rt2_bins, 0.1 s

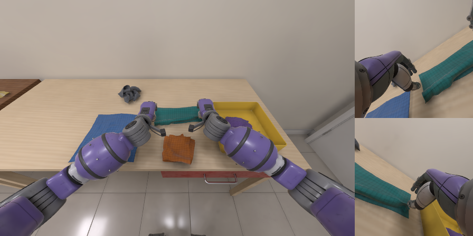R 605 -114 864, 53 0 -85, 85 1 53, 30, tips 15 24 124, 21 69 125, 4 69 126, -12 70 121. L 587 117 864, 54 0 -84, -84 0 -54, 30, tips 15 -25 125, 21 -69 125, 4 -70 125, -12 -70 122. Base. Head 0 48. Camera 171 0 1292, 67 0 -74, 0 -100 0

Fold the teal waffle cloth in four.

0 128 128 137 128 128 128 176 128 128 128 128 128 128 128 128 128 128 128 128 128 129 137 128 128 128 176 128 128 128 128 128 128 128 128 128 128 128 128 128 128 128 128 128
